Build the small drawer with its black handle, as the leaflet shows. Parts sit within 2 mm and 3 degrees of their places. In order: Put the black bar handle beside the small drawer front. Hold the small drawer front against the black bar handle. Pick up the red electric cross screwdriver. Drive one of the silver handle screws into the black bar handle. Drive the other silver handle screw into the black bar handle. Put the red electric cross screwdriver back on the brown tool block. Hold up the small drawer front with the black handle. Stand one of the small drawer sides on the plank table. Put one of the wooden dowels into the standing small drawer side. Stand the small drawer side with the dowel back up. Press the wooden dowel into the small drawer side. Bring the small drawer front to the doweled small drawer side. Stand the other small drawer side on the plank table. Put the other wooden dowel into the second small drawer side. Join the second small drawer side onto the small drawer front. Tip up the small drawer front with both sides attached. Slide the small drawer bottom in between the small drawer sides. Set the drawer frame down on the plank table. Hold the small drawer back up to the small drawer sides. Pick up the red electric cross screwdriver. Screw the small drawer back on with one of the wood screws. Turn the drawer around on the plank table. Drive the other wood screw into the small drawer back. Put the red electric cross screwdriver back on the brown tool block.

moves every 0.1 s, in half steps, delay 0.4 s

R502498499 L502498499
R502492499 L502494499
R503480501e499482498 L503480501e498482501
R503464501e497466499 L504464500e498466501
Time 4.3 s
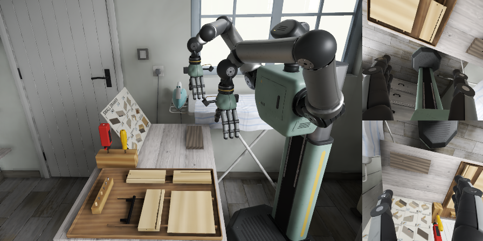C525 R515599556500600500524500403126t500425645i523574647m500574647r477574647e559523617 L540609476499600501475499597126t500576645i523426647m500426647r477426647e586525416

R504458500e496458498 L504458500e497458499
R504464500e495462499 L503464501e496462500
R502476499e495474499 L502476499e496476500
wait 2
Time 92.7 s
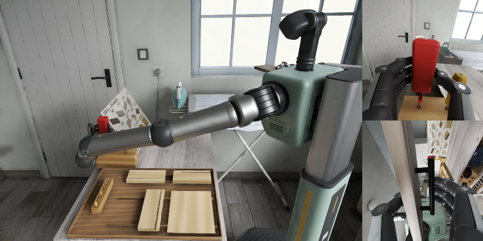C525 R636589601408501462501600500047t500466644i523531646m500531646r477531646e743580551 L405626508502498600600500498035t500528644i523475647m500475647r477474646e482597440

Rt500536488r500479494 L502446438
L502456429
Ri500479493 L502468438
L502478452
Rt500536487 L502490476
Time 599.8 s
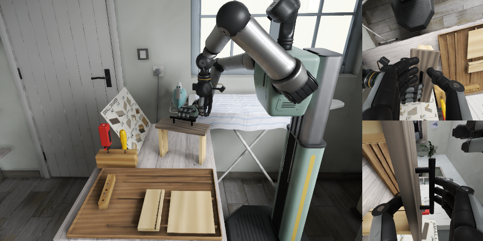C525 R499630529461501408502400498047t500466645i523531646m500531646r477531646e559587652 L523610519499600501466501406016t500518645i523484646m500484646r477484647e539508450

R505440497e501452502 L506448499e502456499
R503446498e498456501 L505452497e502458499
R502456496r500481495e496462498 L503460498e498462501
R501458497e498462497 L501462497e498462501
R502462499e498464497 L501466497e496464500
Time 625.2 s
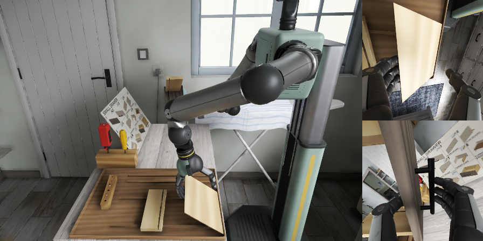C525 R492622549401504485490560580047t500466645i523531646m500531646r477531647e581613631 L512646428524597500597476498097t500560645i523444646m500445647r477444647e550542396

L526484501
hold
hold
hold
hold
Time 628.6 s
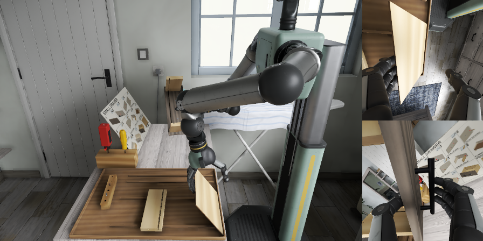C525 R492622549401504485490560580047t500466645i523531646m500531646r477531647e581613631 L521641427525597500597475498099t500560645i523442647m500443647r477442647e557540391

Lt500497500i500503500m500501500r500502500
Lt500495500i500505500m500503500r500504500
Lt500495500i500505500
Li500505500m500504500r500504500
Lt500498500i500506500m500504500r500504500
Lt500498500i500506500r500504500
Lt500497500i500506500m500504500r500504500
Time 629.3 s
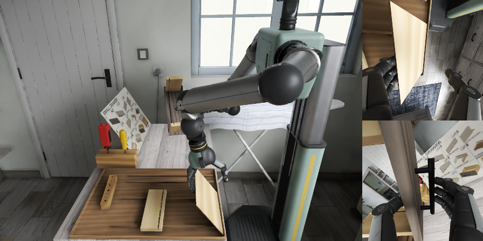C525 R492622549401504485490560580047t500466645i523531646m500531646r477531647e581613631 L521641427525597500597475498095t500557645i523445646m500444647r477445647e557540391

Lt500497500i500506500m500504500r500504500
Lt500496500i500506500m500504500r500504500
Lt500496500i500506500m500504500r500504500
Lt500496500i500505500m500504500r500504500
Lt500496500i500505500m500504500r500505500
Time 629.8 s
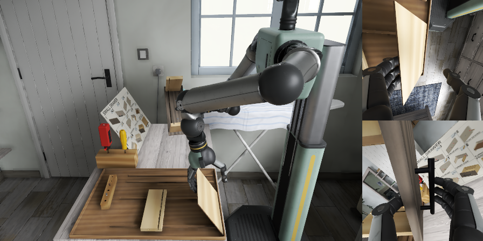C525 R492622549401504485490560580047t500466645i523531646m500531646r477531647e581613631 L521641427525597500597475498086t500554645i523452646m500449647r477450647e557540391

Lt500496500i500505500m500504500
Lt500496500i500505500m500504500r500505500
Lt500496500i500505500m500505500r500505500
Lt500496500i500505500m500505500r500505500
Lt500495500i500505500m500505500r500505500
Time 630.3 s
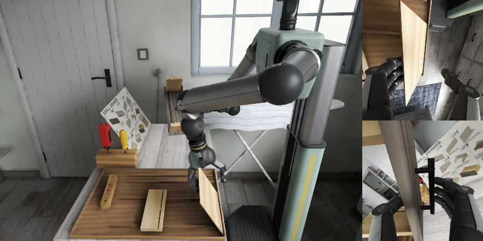C525 R492622549401504485490560580047t500466645i523531646m500531646r477531647e581613631 L521641427525597500597475498076t500549645i523460646m500455647r477456647e557540391

Lt500495500i500505500m500505500r500505500
Lt500495500i500505500m500505500r500505500
Lt500495500i500505500m500505500r500505500
Lt500495500i500505500m500505500r500505500
Lt500495500i500505500m500505500r500506500
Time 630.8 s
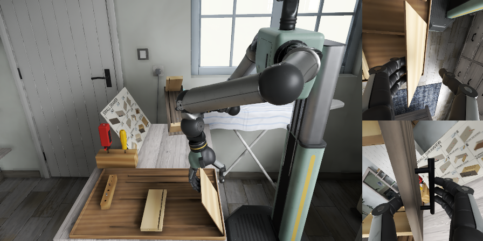C525 R492622549401504485490560580047t500466645i523531646m500531646r477531647e581613631 L521641427525597500597475498063t500543645i523466646m500462647r477463647e557540391

Lt500495500i500505500m500506500r500506500
Lt500495500i500505500m500506500r500506500
Lt500495500i500505500m500506500r500506500
Lt500495500i500505500m500506500r500506500
Lt500495500i500505500m500506500r500506500
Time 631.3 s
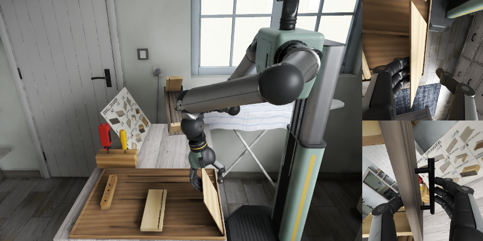C525 R492622549401504485490560580047t500466645i523531646m500531646r477531647e581613631 L521641427525597500597475498050t500537645i523473647m500469647r477471647e557540391

Lt500495500i500505500m500506500r500506500
Lt500495500i500505500m500506500r500506500
Lt500495500i500505500m500506500r500506500
Lt500495500i500505500m500506500r500506500
Lt500495500i500505500m500506500r500506500
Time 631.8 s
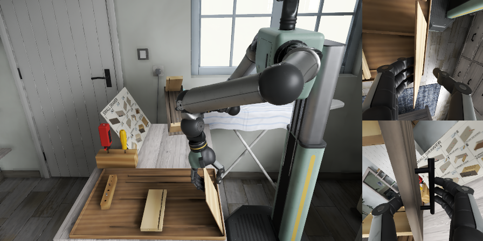C525 R492622549401504485490560580047t500466645i523531646m500531646r477531647e581613631 L521641427525597500597475498034t500530645i523479647m500478647r477479647e557540391

Lt500495500i500505500m500506500r500506500
Lt500495500i500505500m500506499r500507499
Rr500478493 Lt500495500i500505500m500506499r500507499
Lt500495500i500505500m500506500
Lt500495500i500505500m500505500
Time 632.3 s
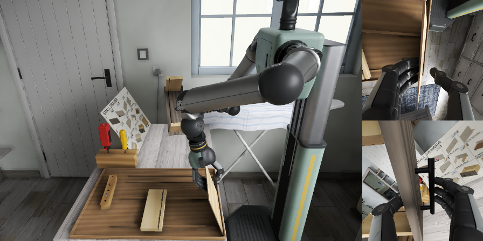C525 R492622549401504485490560580047t500466645i523531646m500531646r477531647e581613631 L521641427525597500597475498019t500523645i523487647m500487647r477488647e557540391

Rr500478494 Lt500495500i500504500r500502500
Lt500495500
Lt500495500
Lt500497499i500502499m500502499r500502499
Lt500484492i500509495m500509495r500509495
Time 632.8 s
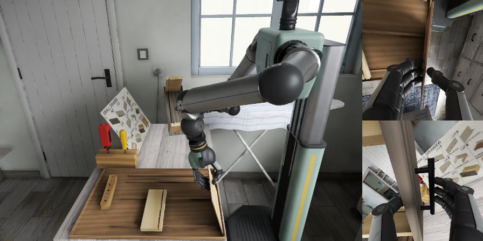C525 R492622549401504485490560580047t500466645i523531646m500531646r477531646e581613631 L521641427525597500597475498004t500516645i523494647m500495647r477495646e557540391

Lt500473484i500516492m500516492r500516492
Lt500468479i500519490m500519490r500519490
Li500518491r500518491
hold
hold
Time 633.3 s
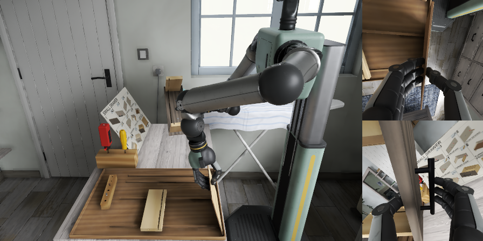C525 R492622549401504485490560580047t500466645i523531646m500531646r477531646e581613631 L521641427525597500597475498000t500512644i523496646m500497646r477497646e557541391

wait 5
Rm500478494
hold
hold
hold
hold
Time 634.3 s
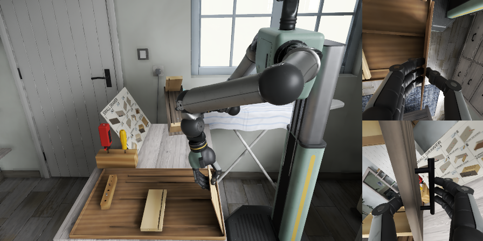C525 R492622549401504485490560580047t500466645i523531646m500531646r477531646e581613631 L521641427525597500597475498000t500511644i523497646m500497646r477497646e557541391

hold
hold
hold
hold
hold
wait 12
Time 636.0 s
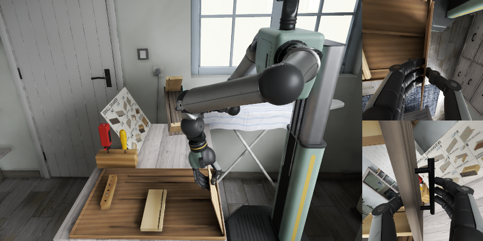C525 R492622549401504485490560580047t500466645i523531646m500531646r477531646e581613631 L521641427525597500597475498000t500511644i523497646m500497646r477497646e557541391

hold
hold
hold
hold
hold
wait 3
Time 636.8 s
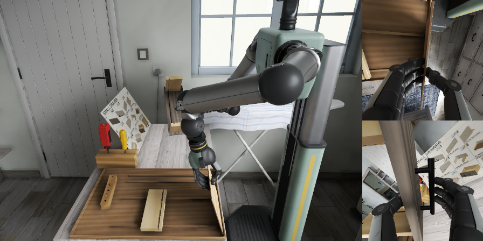C525 R492622549401504485490560580047t500466645i523531646m500531646r477531646e581613631 L521641427525597500597475498000t500511644i523497646m500497646r477497646e557541391

L501490502e495486503
L500480500e494482506
L498466501e496476505
L497454502e495474508
L497440502e500466504
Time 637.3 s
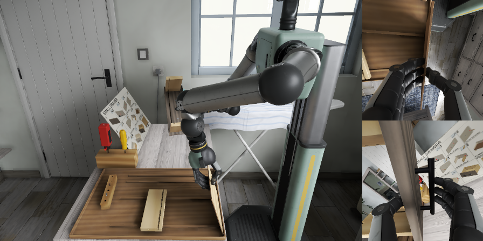C525 R492622549401504485490560580047t500466645i523531646m500531646r477531646e581613631 L521640427525597500597475498000t500511644i523497646m500497646r477497646e557541391

L499432503e503458505
L501426502t500470481r500518490e503444510
L500422500501500497500e504440511
L498422504502498499500e507442512
L495428508505498501500e510446513
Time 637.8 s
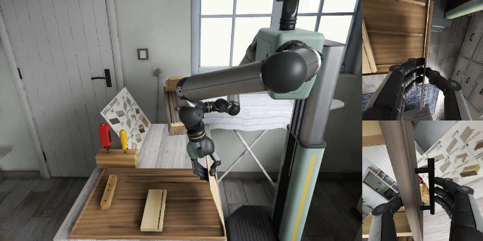C525 R492622549401504485490560580047t500466645i523531646m500531646r477531646e581613631 L519627427524597500597476498000t500511644i523497646m500497646r477497646e559531391

L490436515511496503500e513460506
Rr500479495 L485440521516494504500e514478501
L481448523522494505500e516492495
L477450528526492508500
Rr500478494 L476452531526492508500
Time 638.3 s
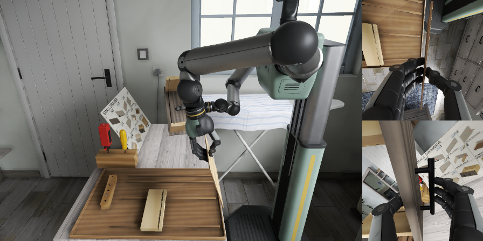C525 R492622549401504485490560580047t500466645i523531646m500531646r477531646e581613631 L517607429523597505597477498000t500511644i523497646m500497646r477497646e563517393

L477452532527492507500
L477452532528492509500
L477452532527492510500
L478452530526492508500
L476454531527492507500
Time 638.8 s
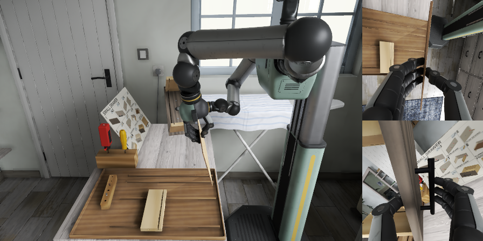C525 R492622549401504485490560580047t500466645i523531646m500531646r477531646e581613631 L511594437516594529599483500000t500511644i523497646m500497646r477497646e568517390

L477454532528490509500
L477452532528490509500
L477452532528492509500
L477454532528492509500
L478454534528492509500
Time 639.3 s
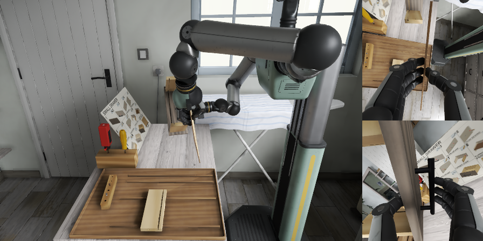C525 R492622549401504485490560580047t500466645i523531646m500531646r477531646e581613631 L503581446505584553599490505000t500511644i523497646m500497646r477497646e572521387

L478454534527492507500
L477456532526492508500
L480458533526492508500
L485472533520494507500
L490488534515496505500
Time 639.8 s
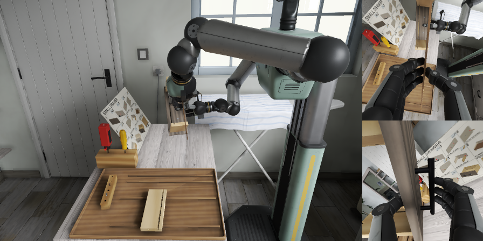C525 R492622549401504485490560580047t500466645i523531646m500531646r477531646e581613631 L496568455495568573599495511000t500511644i523497646m500497646r477497646e576527384

L494506536
L497516534504498502500
L501516529
L502512520
L502504511
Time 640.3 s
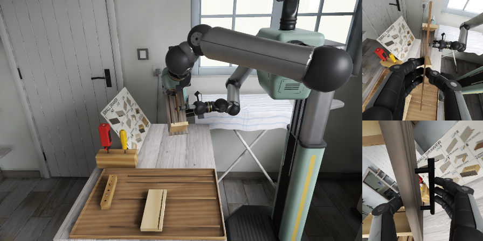C525 R492622549401504485490560580047t500466645i523531646m500531646r477531646e581613631 L491563463489555583599498514000t500511644i523497646m500497646r477497646e576531383

L503500505
L504498502
hold
hold
hold
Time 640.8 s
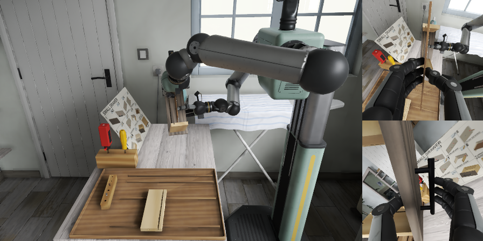C525 R492622549401504485490560580047t500466645i523531646m500531646r477531646e581613631 L491566468488555583599499515000t500511644i523497646m500497646r477497646e575532384

hold
hold
hold
hold
hold
hold
hold
hold
hold
hold
hold
hold
Rm500478493
hold
hold
Rr500479495
hold
hold
hold
hold
hold
hold
hold
hold
hold
hold
hold
Rt500536487
Li500518490
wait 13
L503498505
L502500508501498502500
L502502511502496503500
L503504512503494505500
L504504514501494506500
L502504515
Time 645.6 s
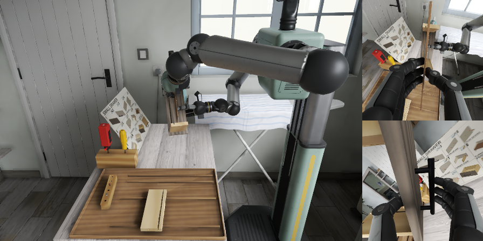C525 R492622549401504485490560580047t500466645i523531646m500531646r477531646e581613631 L490566468487554583599499516000t500511644i523497646m500497646r477497646e576532383

L502506515501498502500
L500508516e495492503
L503506512
L503502510
hold
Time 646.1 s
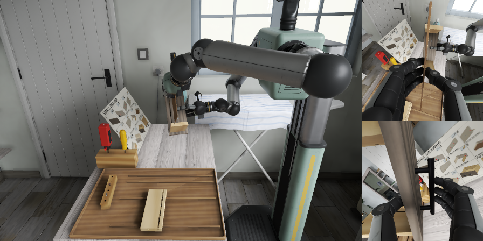C525 R492622549401504485490560580047t500466645i523531646m500531646r477531646e581613631 L490568472482553583598503519000t500511644i523497646m500497646r477497646e577534383

hold
hold
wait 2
Ri500479494
hold
hold
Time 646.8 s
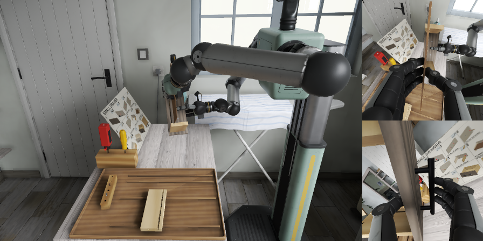C525 R492622549401504485490560580047t500466645i523531646m500531646r477531646e581613631 L490570473482553583598502520000t500511644i523497646m500497646r477497646e577533383

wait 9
Lt500471482i500519489
hold
hold
hold
hold
hold
hold
L503500505501500502500
L502502508
L501502506
hold
hold
hold
hold
hold
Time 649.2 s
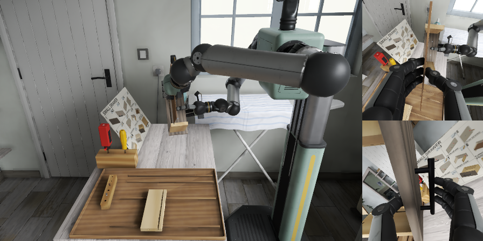C525 R492622549401504485490560580047t500466645i523531646m500531646r477531646e581613631 L489571474482552583598503520000t500511644i523497646m500497646r477497646e576533383

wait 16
L502498503
L500500504498500501500
hold
hold
L505498504
hold
L507498503
L507498503
L507498503
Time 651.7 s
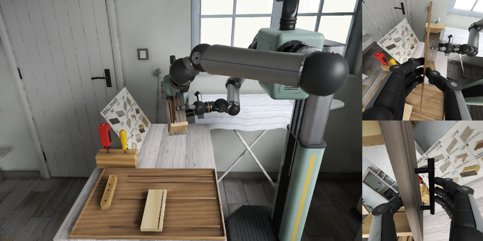C525 R492622549401504485490560580047t500466645i523531646m500531646r477531646e581613631 L489571475482553583598503520000t500511644i523497646m500497646r477497646e576533383

hold
hold
L502498503
L500498504
L499498503
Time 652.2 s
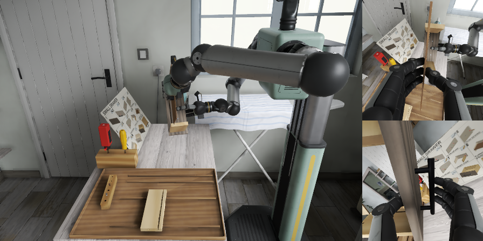C525 R492622549401504485490560580047t500466645i523531646m500531646r477531646e581613631 L490571475482553583598503520000t500511644i523497646m500497646r477497646e576533383

L499498503
hold
L504498502
hold
L505498504
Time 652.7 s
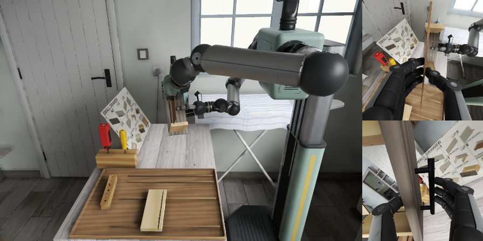C525 R492622549401504485490560580047t500466645i523531646m500531646r477531646e581613631 L489571475482553583598503520000t500511644i523497646m500497646r477497646e575533383

L504500507
L504500507
L503500505
hold
L504498502
hold
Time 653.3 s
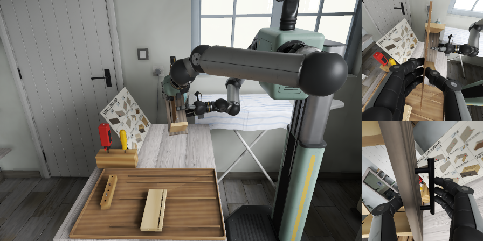C525 R492622549401504485490560580047t500466645i523531646m500531646r477531646e581613631 L489572476482553583598503520000t500511644i523497646m500497646r477497646e575533383

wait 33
Lr500519489
hold
hold
hold
hold
hold
hold
hold
hold
L504502500502500499500
L504506500
hold
L504500502
hold
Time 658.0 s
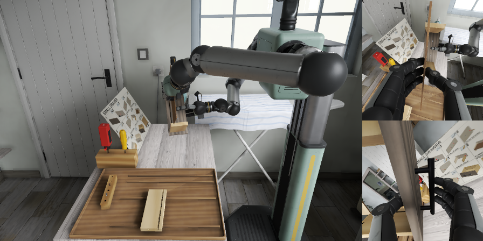C525 R492622549401504485490560580047t500466645i523531646m500531646r477531646e581613631 L489572476482553583598503519000t500511644i523497646m500497646r477497646e575533383

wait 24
L502498503497500499500
L501498506
L501496506
hold
L504496502498500501500
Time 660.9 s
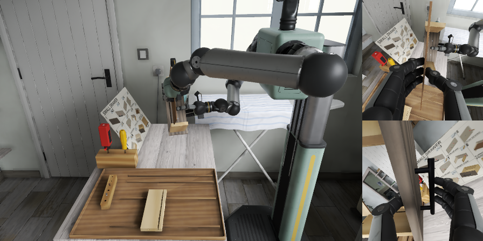C525 R492622549401504485490560580047t500466645i523531646m500531646r477531646e581613631 L489573476482553583598503520000t500511644i523497646m500497646r477497646e575533384

hold
L505496504
L505496504498502501500
hold
hold
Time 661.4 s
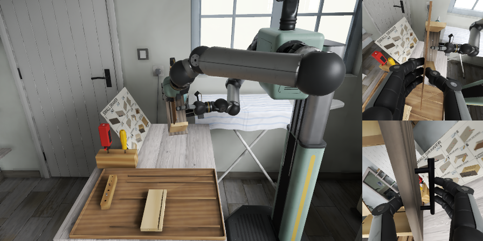C525 R492622549401504485490560580047t500466645i523531646m500531646r477531646e581613631 L489573477482554582598503520000t500511644i523497646m500497646r477497646e574533384

L504498502
hold
L502496503499498498500
hold
L502496503
L502498503
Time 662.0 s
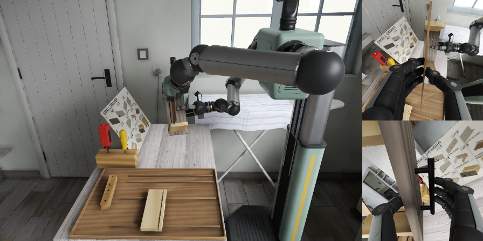C525 R492622549401504485490560580047t500466645i523531646m500531646r477532646e581613631 L489573477482555582598503519000t500511644i523497646m500497646r477497646e574532384

hold
L504496502498500501500
L505496504
L504496507498500501500
L503496505497500499500
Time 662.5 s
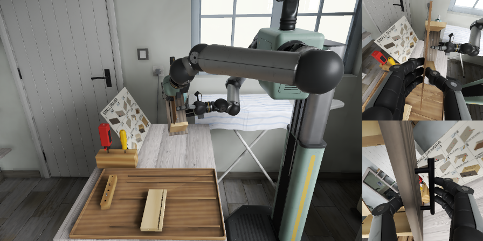C525 R492622549401504485490560580047t500466645i523531646m500531646r477532646e581613631 L489573478482555582598503520000t500511644i523497646m500497646r477497646e573532384

L503496505
hold
hold
hold
hold
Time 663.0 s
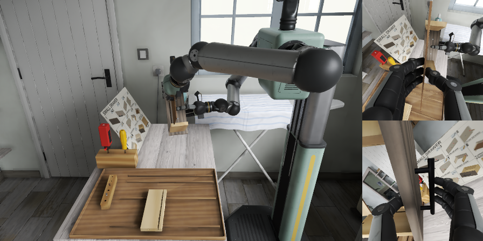C525 R492622549401504485490560580047t500466645i523531646m500531646r477532646e581613631 L489573478482557580598503520000t500511644i523497646m500497646r477497646e573531385

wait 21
L502502511
L501508518498500501500
L502510522
L502510522
L501510521
L501508521
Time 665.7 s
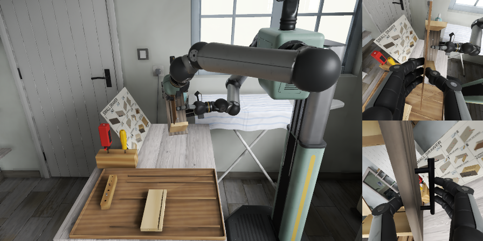C525 R492622549401504485490560580047t500466645i523531646m500531646r477532646e581613631 L489574480482557580598503519000t500511644i523497646m500497646r477497646e571531385

L501510521
L502508520498502501500
L503504512
L503500505500500500500
hold
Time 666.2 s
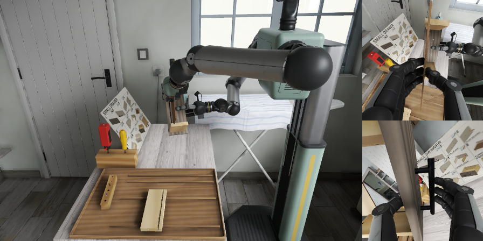C525 R492622549401504485490560580047t500466645i523531646m500531646r477531646e581613631 L488577486482557580598503519000t500511644i523497646m500497646r477497646e568530387

hold
hold
hold
hold
hold
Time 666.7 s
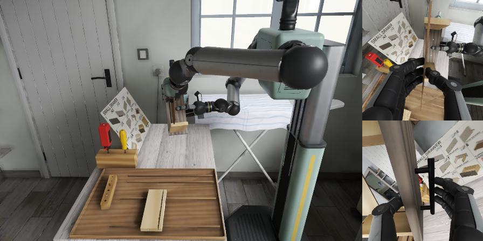C525 R492622549401504485490560580047t500466645i523531646m500531646r477531646e581613631 L488578487483558580598504519000t500511644i523497646m500497646r477497646e567530387

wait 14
Ri500479493
L504498502
L502502508
Ri500479494 L500508516
L499514526
L499520533e475494513
L501524537e471494518
L501522537
L500522535
L500522535
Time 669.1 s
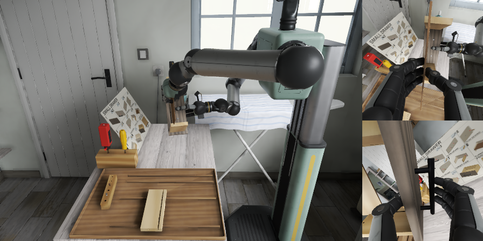C525 R492622549401504485490560580047t500466645i523531646m500531646r477531646e581613631 L487581491483558580598504519000t500511644i523497646m500497646r477497646e563530389

L500522535
L498522536
L498522536
L500522535
L500518528
